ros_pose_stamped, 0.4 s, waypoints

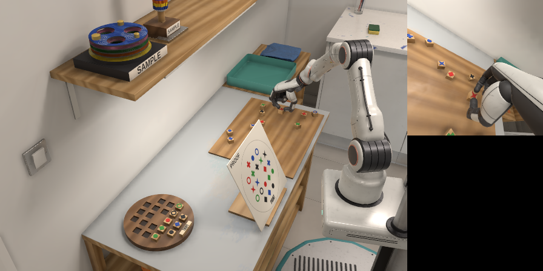R 377 -596 831, 0 1 -100, 89 -46 0, 9, tips 24 43 155, 25 85 157, 9 63 97, -14 58 87, -30 57 78. Base. Camera 368 1173 1971, 18 -78 -60, -98 -22 -2
pose: {position: {x: 0.3766, y: -0.5961, z: 0.8307}, orientation: {x: -0.855, y: -0.519, z: -0.003, w: 0.002}}
gripper: {position: 0.0089}
thumb: {thumb_x: 0.0242, thumb_y: 0.0434, thumb_z: 0.1545}
index: {index_x: 0.0252, index_y: 0.0847, index_z: 0.1567}
middle: {middle_x: 0.0087, middle_y: 0.0625, middle_z: 0.0971}
ring: {ring_x: -0.0137, ring_y: 0.0583, ring_z: 0.0868}
little: {little_x: -0.0303, little_y: 0.0573, little_z: 0.0783}
base: {forward: 0.0000, left: 0.0000, turn_left: 0.000}

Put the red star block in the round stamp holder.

pose: {position: {x: 0.4791, y: -0.4918, z: 0.8436}, orientation: {x: -0.757, y: -0.653, z: -0.008, w: 0.013}}
gripper: {position: 0.0000}
thumb: {thumb_x: 0.0244, thumb_y: 0.0464, thumb_z: 0.1534}
index: {index_x: 0.0254, index_y: 0.0819, index_z: 0.1555}
middle: {middle_x: 0.0087, middle_y: 0.0626, middle_z: 0.0971}
ring: {ring_x: -0.0138, ring_y: 0.0585, ring_z: 0.0868}
little: {little_x: -0.0299, little_y: 0.0573, little_z: 0.0781}
base: {forward: 0.0000, left: 0.0001, turn_left: 0.000}
